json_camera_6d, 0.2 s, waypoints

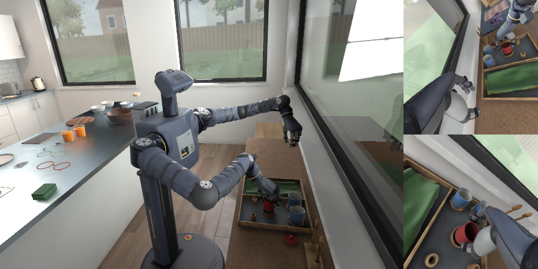R 298 298 1079, 7 92 38, 92 9 -39, 40, tips 15 19 124, 24 74 126, 5 73 125, -10 42 56, -22 41 51. L 457 43 1270, 6 92 38, -25 -35 90, 40, tips 15 -20 125, 24 -74 126, 6 -75 126, -10 -41 66, -21 -39 59. Base. Camera 768, -7 -93 -37
{"right": {"position": [0.298, 0.298, 1.079], "rotation": [0.397, -0.371, 0.840, 0.915, 0.093, -0.392], "gripper": 0.040, "thumb": [0.015, 0.019, 0.124], "index": [0.024, 0.074, 0.126], "middle": [0.005, 0.073, 0.125], "ring": [-0.010, 0.042, 0.056], "little": [-0.022, 0.041, 0.051]}, "left": {"position": [0.457, 0.043, 1.270], "rotation": [-0.965, 0.154, -0.212, -0.254, -0.350, 0.902], "gripper": 0.040, "thumb": [0.015, -0.020, 0.125], "index": [0.024, -0.074, 0.126], "middle": [0.006, -0.075, 0.126], "ring": [-0.010, -0.041, 0.066], "little": [-0.021, -0.039, 0.059]}, "base": [0.000, 0.000, 0.000]}

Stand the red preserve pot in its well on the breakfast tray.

{"right": {"position": [0.299, 0.315, 1.084], "rotation": [0.394, -0.375, 0.839, 0.917, 0.093, -0.389], "gripper": 0.026, "thumb": [0.018, 0.053, 0.114], "index": [0.022, 0.056, 0.121], "middle": [0.006, 0.056, 0.120], "ring": [-0.010, 0.041, 0.057], "little": [-0.021, 0.041, 0.051]}, "left": {"position": [0.456, 0.043, 1.270], "rotation": [-0.965, 0.155, -0.211, -0.254, -0.350, 0.902], "gripper": 0.039, "thumb": [0.015, -0.019, 0.125], "index": [0.024, -0.074, 0.126], "middle": [0.006, -0.075, 0.126], "ring": [-0.010, -0.041, 0.065], "little": [-0.022, -0.039, 0.059]}, "base": [0.000, 0.000, 0.001]}
